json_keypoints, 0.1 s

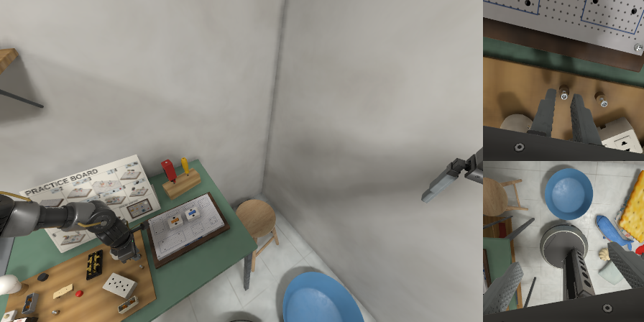R 310 -400 545, 0 0 -100, -64 -77 0, 110. L 413 436 38, 0 0 -100, -85 -52 0, 21. Base. Head 1 43. Camera 133 1 834, 73 1 -69, 1 -100 0
{"right": {"points": [310.4, -400.0, 664.9, 351.8, -350.1, 544.9, 268.1, -449.6, 545.0]}, "left": {"points": [412.8, 436.8, 158.0, 395.2, 425.9, 38.1, 429.8, 447.1, 37.9]}, "base": [0.0, 0.0, 0.000], "head": [0.015, 0.755]}

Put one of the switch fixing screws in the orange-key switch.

{"right": {"points": [310.7, -400.5, 664.7, 352.0, -350.5, 544.6, 268.3, -450.0, 544.8]}, "left": {"points": [412.9, 436.8, 158.8, 397.9, 427.4, 38.9, 427.4, 445.5, 38.8]}}
